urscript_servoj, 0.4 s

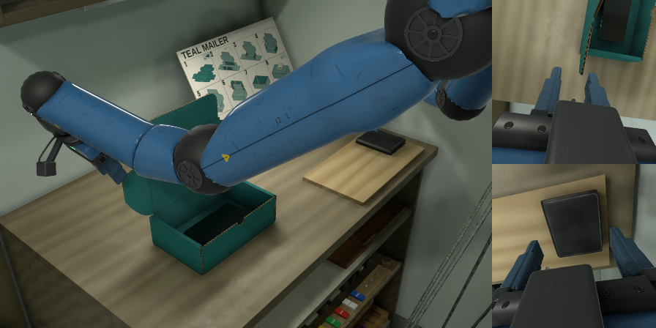R joints 42 24 73 3 -93 -41, 471 -549 91, 9 0 -100, -2 -100 0, 94. L joints 9 44 58 28 -103 -96, 673 207 217, 2 -46 -89, -100 3 -4, 35. Torso joints 744. Base. Camera -90 706 774, 55 -65 -53, -77 -64 -1
servoj([0.7322, 0.4139, 1.2808, 0.0568, -1.6301, -0.7072]) # right
rq_move(0) # right
servoj([0.1566, 0.7605, 1.0060, 0.4827, -1.7955, -1.6678]) # left
rq_move(160) # left
set_torso([0.744])
set_base([0.000, 0.000, 0.0000])

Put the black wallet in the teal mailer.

servoj([0.6352, 0.3847, 1.2027, -0.1383, -1.4867, -0.6091]) # right
servoj([0.1558, 0.7596, 1.0083, 0.4825, -1.7963, -1.6666]) # left
set_base([0.000, 0.000, -0.0001])
